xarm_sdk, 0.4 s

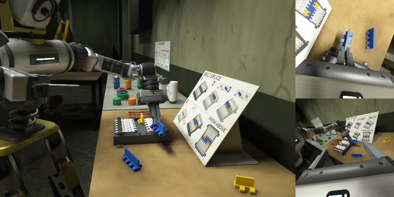R 304 -155 1127, 29 95 -16, 95 -30 -8, 110. L 441 178 942, 33 -36 -87, -74 -67 0, 4. Base. Camera 668 -538 1217, -34 91 -24, 94 35 2
right.set_servo_cartesian([304.4, -154.7, 1126.9, -153.9, -80.1, 46.7])
right.set_gripper_position(850)
left.set_servo_cartesian([441.4, 177.8, 942.0, -179.7, -29.6, -48.0])
left.set_gripper_position(31)
base.move(0.0, 0.0, 0.0)

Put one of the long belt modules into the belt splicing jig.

right.set_servo_cartesian([304.3, -154.7, 1127.0, -154.0, -80.0, 46.8])
left.set_servo_cartesian([375.9, 235.9, 951.5, -179.8, -29.2, -57.9])
left.set_gripper_position(0)
